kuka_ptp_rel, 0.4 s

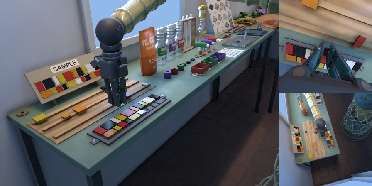R joints 104 38 68 103 97 74 -82, 747 -129 58, 1 0 -100, -60 -80 -1, 17. Torso joints 579. Camera 607 585 414, 8 -90 -43, -100 -5 -7

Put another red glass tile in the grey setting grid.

PTP_REL {A1 0.74, A2 3.61, A3 -0.93, A4 11.39, A5 -3.23, A6 -0.90, A7 8.11}
GRIP(12.7)
